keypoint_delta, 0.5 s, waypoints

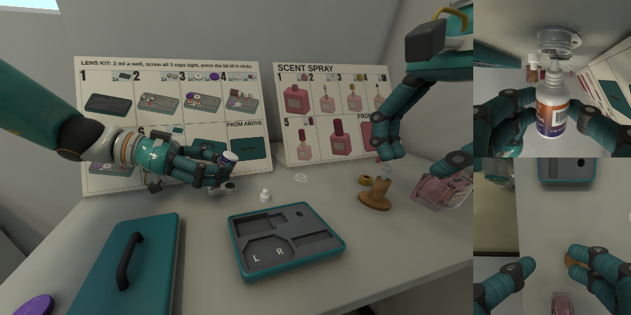R 228 86 181, 0 100 -1, -30 1 95, 32, tips 0 -25 145, 12 24 147, -12 24 147. L -28 151 272, 96 27 11, -11 0 99, 26, tips 0 22 145, 12 -21 146, -12 -21 146. Base. Head -14 26. Camera 216, 0 44 90, 100 0 0

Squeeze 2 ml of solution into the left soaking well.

R500500500501500496499500504t500499500i500500500m500500500 L500500500502500486498500514t500488495i500509498m500511496 E500499
